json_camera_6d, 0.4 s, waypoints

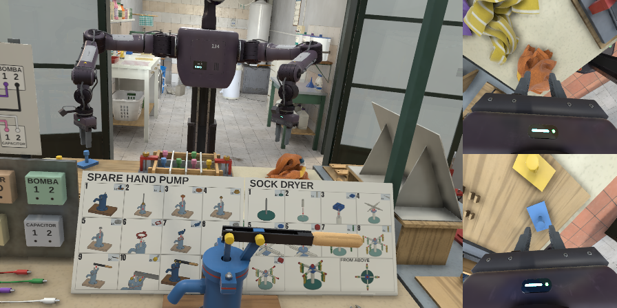R -618 -46 1600, -8 94 34, -72 -30 63, 36. L 215 -58 1599, -8 94 34, -70 -29 65, 38. Base. Camera 664, 8 -94 -34
{"right": {"position": [-0.618, -0.046, 1.600], "rotation": [-0.694, 0.191, -0.694, -0.715, -0.296, 0.633], "gripper": 0.036}, "left": {"position": [0.215, -0.058, 1.599], "rotation": [-0.708, 0.184, -0.682, -0.702, -0.294, 0.649], "gripper": 0.038}, "base": [0.000, 0.000, 0.000]}

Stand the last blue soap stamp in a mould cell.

{"right": {"position": [-0.622, -0.016, 1.612], "rotation": [-0.694, 0.191, -0.694, -0.715, -0.296, 0.634], "gripper": 0.036}, "left": {"position": [0.216, -0.058, 1.599], "rotation": [-0.707, 0.184, -0.682, -0.702, -0.296, 0.648], "gripper": 0.038}, "base": [0.000, 0.000, 0.000]}
